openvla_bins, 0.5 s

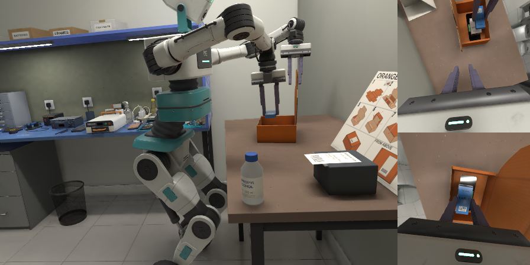R 292 -82 1106, 12 97 22, 94 -5 -32, 39. L 438 -232 1242, -2 100 -2, -95 -2 31, 30. Base. Camera 303, -8 -97 -23

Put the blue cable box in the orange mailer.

134 152 132 128 128 128 72 128 128 128 128 128 128 60 128 128 128
